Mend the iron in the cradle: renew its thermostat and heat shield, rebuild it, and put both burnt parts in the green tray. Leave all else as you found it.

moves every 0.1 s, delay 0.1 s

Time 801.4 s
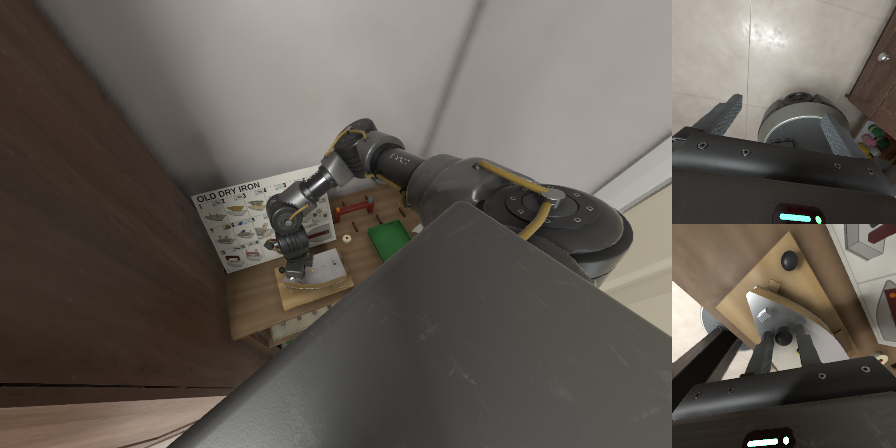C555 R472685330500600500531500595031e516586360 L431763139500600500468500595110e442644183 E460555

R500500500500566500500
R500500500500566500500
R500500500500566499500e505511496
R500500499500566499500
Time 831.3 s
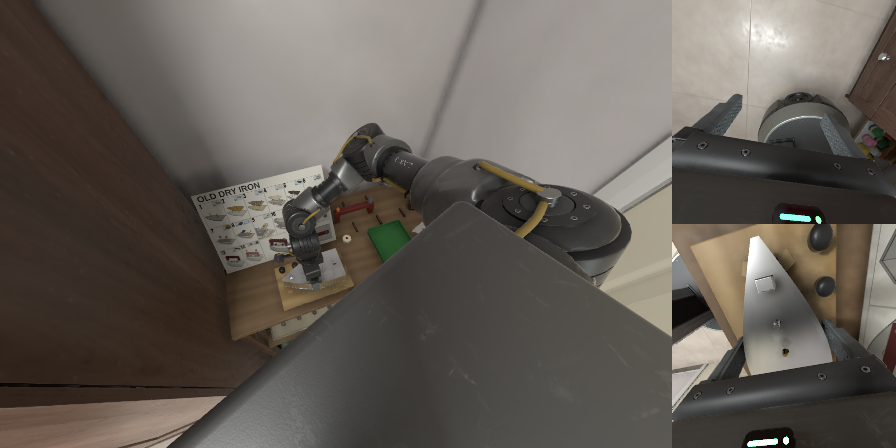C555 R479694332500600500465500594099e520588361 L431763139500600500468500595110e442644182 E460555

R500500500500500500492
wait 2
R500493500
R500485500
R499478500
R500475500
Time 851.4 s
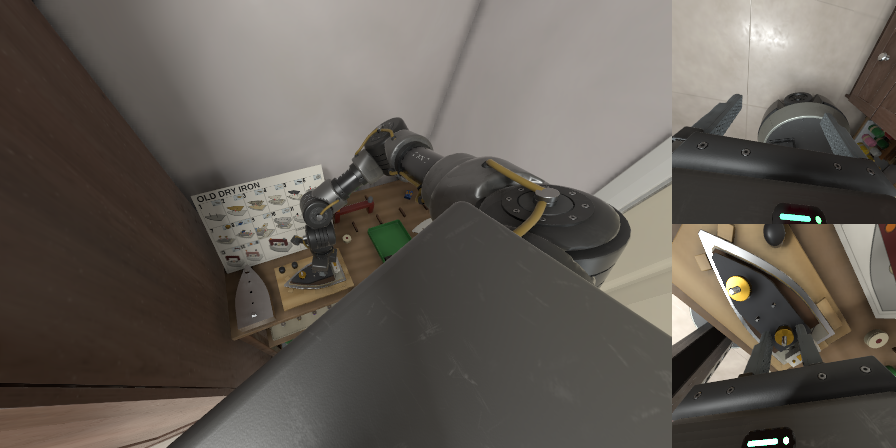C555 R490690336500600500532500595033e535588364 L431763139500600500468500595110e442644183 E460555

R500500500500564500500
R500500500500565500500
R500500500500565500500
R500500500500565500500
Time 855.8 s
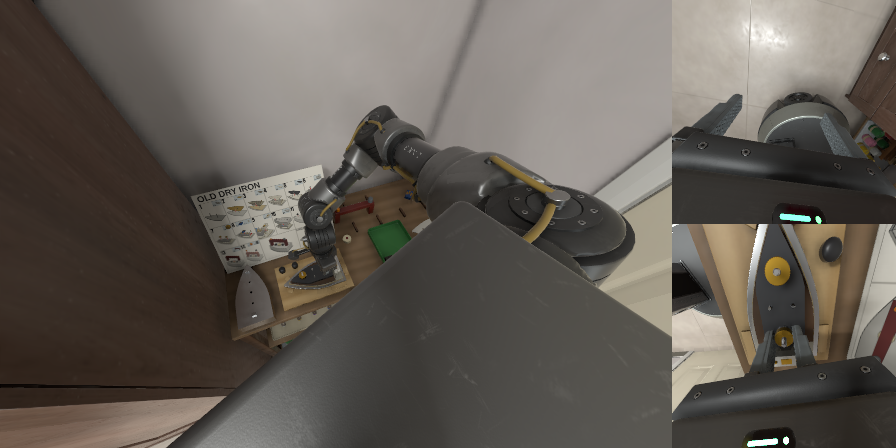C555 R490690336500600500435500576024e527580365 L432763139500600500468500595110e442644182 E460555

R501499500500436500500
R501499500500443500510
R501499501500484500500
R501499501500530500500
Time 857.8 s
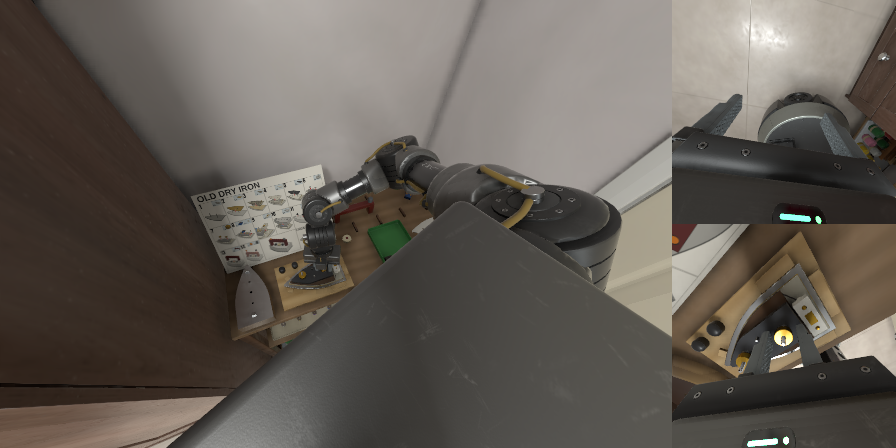C555 R490690336500600500596500472034e541597360 L431763139500600500468500595110e442644183 E460555

R500500500500565500500
R500500500500564499500
R500500500500564500500e501503498
R500500500500564500500e499500500
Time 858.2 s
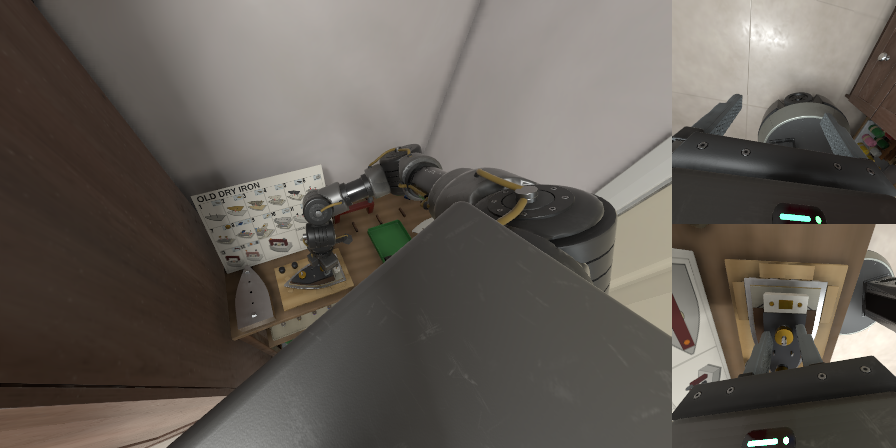C555 R490690336500600500539500408034e542600359 L431763139500600500468500595110e442644183 E460555

R500500500500564500500
R500500500500565500500e499500500
R500500500500565500500
R500500500500556500485
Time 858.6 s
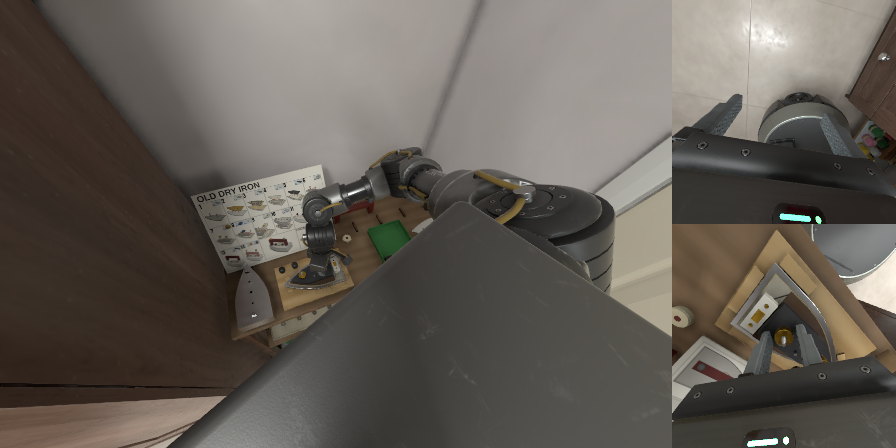C555 R490690336500600500455500411034e542600359 L431763139500600500468500595110e442644183 E460555

R500500499499516500500
R500500500500471500500e497493504
R500499501500443500500
R500500500500436500500
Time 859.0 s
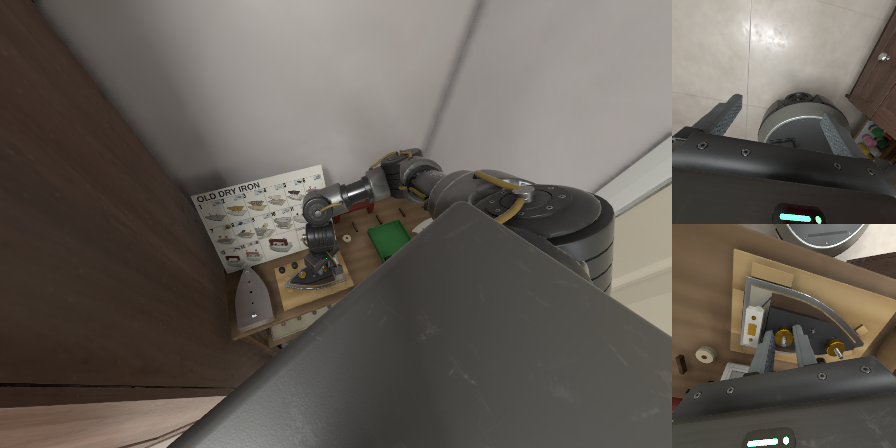C555 R490690336500600500449500414024e542599359 L431763139500600500468500595110e442644182 E460555

R500500500500435500500
R500500500500435500494e493489506
R500500500500436500500
R500500499500436500500
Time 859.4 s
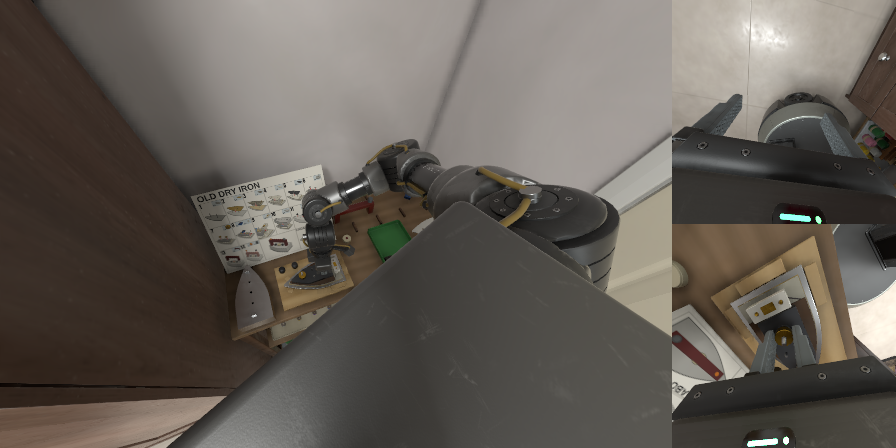C555 R490690336500600500534500406023e539595361 L431763139500600500468500595110e442644183 E460555

R500500499500435500500
R500500499500435500500e491488505
R500500499500435500500
R500500499500435500500
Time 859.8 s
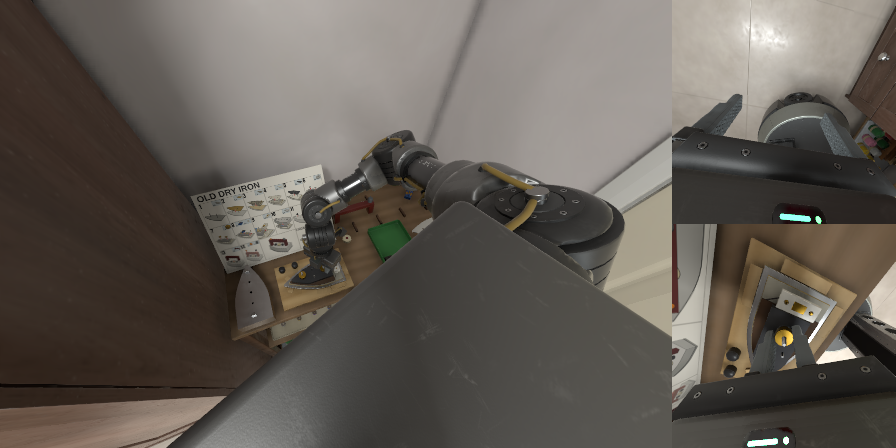C555 R490690336500600500594500466023e536590363 L431763139500600500468500595110e442644183 E460555

R500500499500436500500
R501500499500435500500e491488504
R501500499500435500500
R501500499500435500500
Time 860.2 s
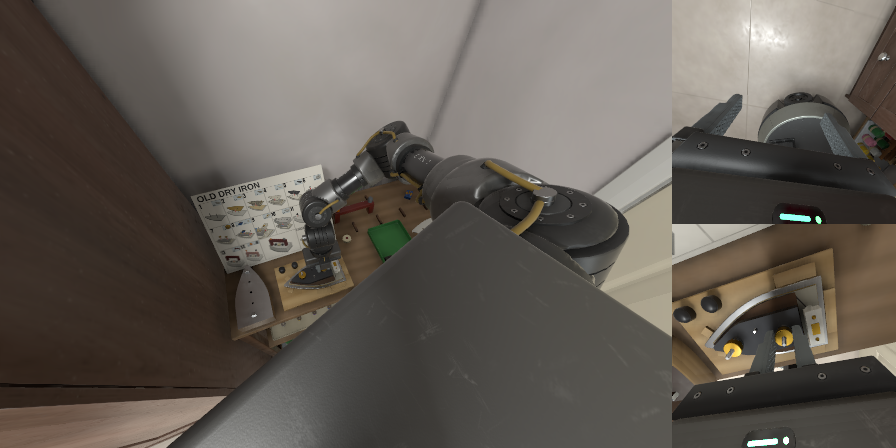C555 R490690336500600500586500550023e532586364 L431763139500600500468500595110e442644183 E460555

R501500499500436500500e490487503
R501500499500436500500
R501500499500435500500
R501500499500436500500
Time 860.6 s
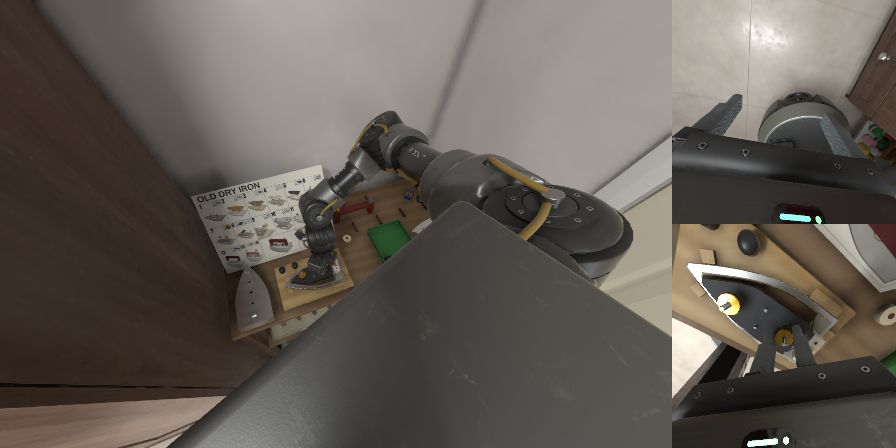C555 R490690336500600500517500599023e528582365 L432763139500600500468500595110e442644182 E460555

R501500500500436500500e495495501
R501500500500435500500e498498500
R501499500500435500500e501501500
R501499500500436500500
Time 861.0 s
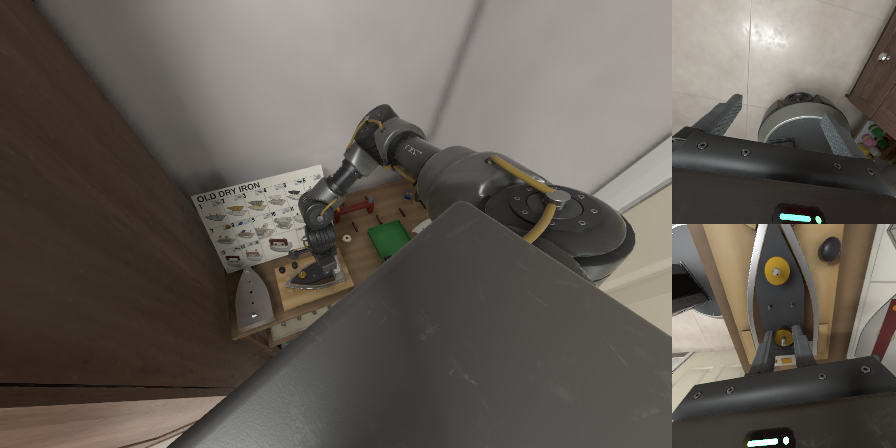C555 R490690336500600500435500576023e527580365 L432763139500600500468500595110e442644182 E460555

R501499500500436500500
R501499500500439500500
R501499500501460500500
R501500500501482500500
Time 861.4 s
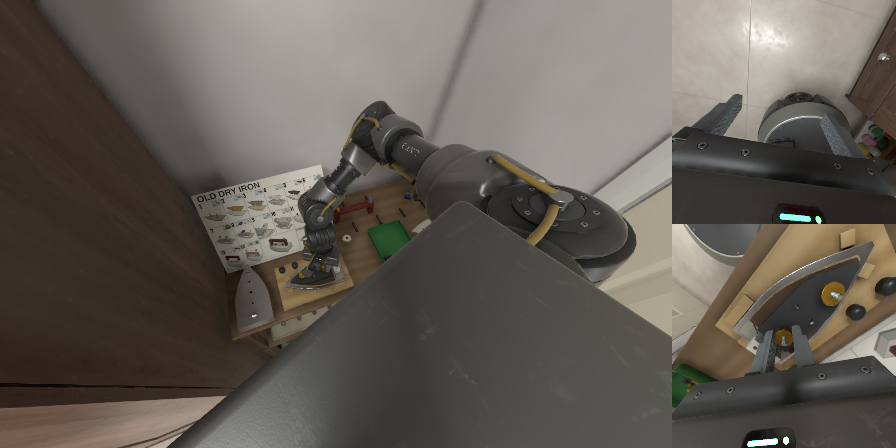C555 R490690336500600500400500503023e524577366 L432763139500600500468500595110e442644183 E460555

hold
hold
hold
R501500500500525500510
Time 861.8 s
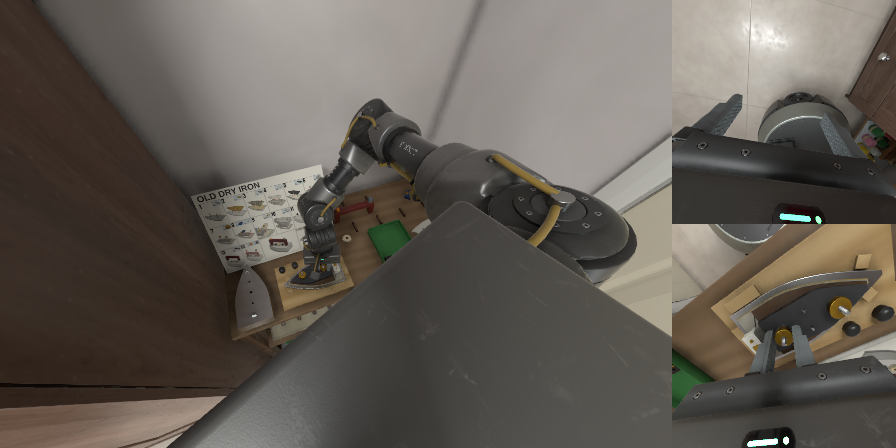C555 R490690336500600500400500495023e523577366 L432763139500600500468500595110e442644183 E460555

R501500500500549500500
R501500500500563500500
R500500500500565500500e512511499
R499499500500564500500
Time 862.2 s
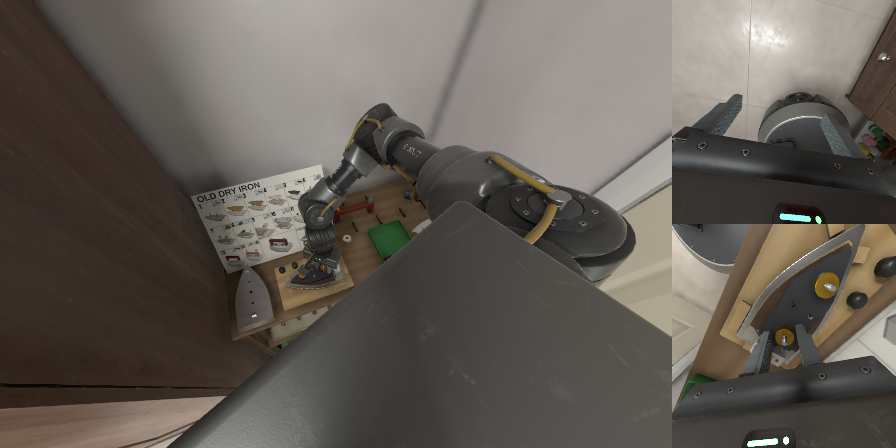C555 R490690336500600500417500556033e528581365 L431763139500600500468500595110e442644183 E460555

R499500500500564500500
R499500500500564500500
R500500500500564500500e510510498
R501500500500564500500
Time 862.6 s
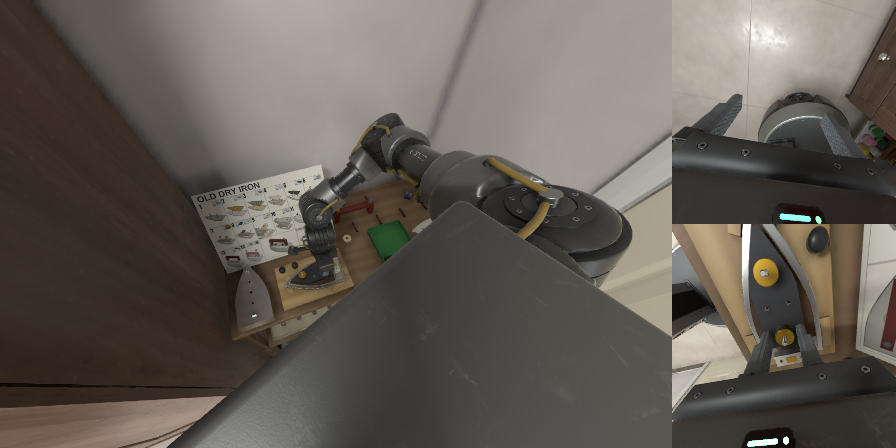C555 R490690336500600500489500599033e533586364 L432763139500600500468500595110e442644182 E460555

R500500500500564500500
R500500500500564500500
R500500500500565500500
R500500500500565500500e507510496
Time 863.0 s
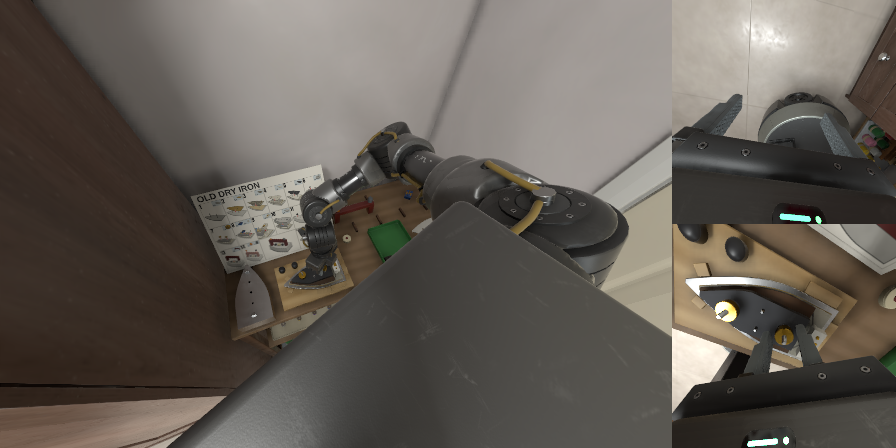C555 R490690336500600500569500572033e537590363 L432763139500600500468500595110e442644182 E460555

R500500500500564500500
R499500500500565500500
R500500500500564499500
R500500500500564499500
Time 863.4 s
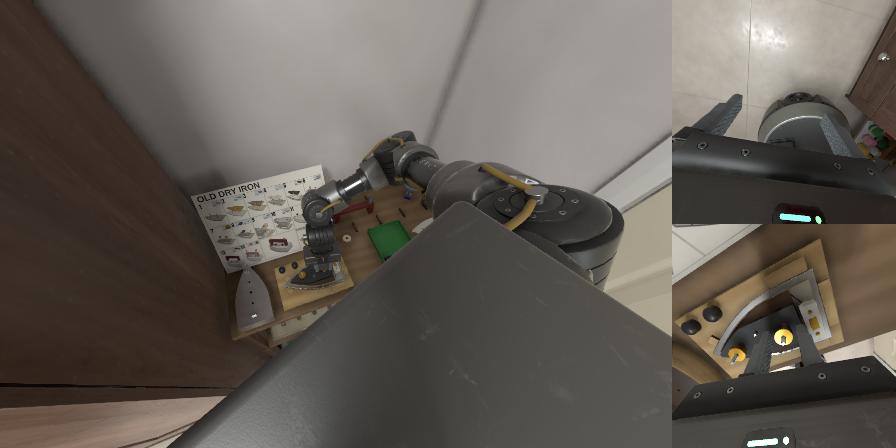C555 R490690336500600500600500493033e539594361 L431763139500600500468500595110e442644182 E460555

R500500500500565500500e505508496
R501501500500565500500
R500500500500564500500
R500500500500564500500
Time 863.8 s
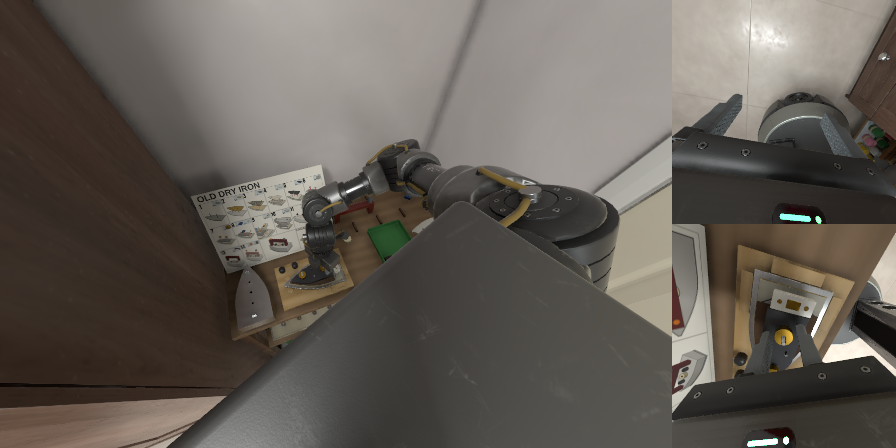C555 R490690336500600500558500419033e542598359 L431763139500600500468500595110e442644182 E460555

R500500500500565500500e501502499
R500500500500565500500
R500500500500564500500e497497501
R500500500500564500500e498498501
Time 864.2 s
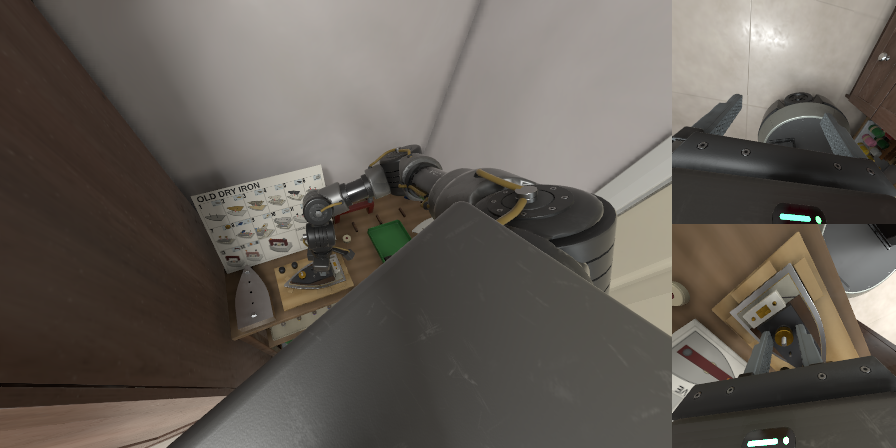C555 R490690336500600500475500403033e542599359 L432763139500600500468500595110e442644182 E460555

R500499500500556500485
R500499500499516500500
R500500500499471500500
R500500500500443500500
